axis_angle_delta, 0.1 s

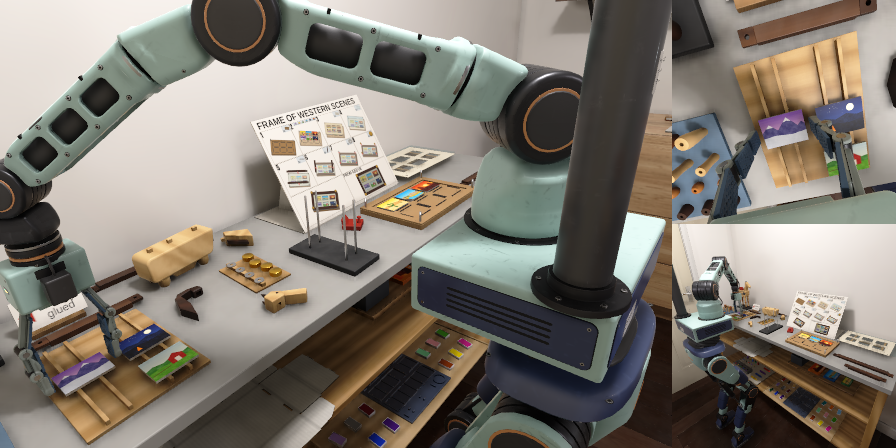R 493 453 36, 0 0 -100, 2 -100 0, 85. Base. Camera -164 573 477, 62 -66 -41, -75 -66 -6

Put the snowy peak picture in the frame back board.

position: 0.0 0.0 -0.2; rotation: 0.45 -0.89 -0.04 0.1
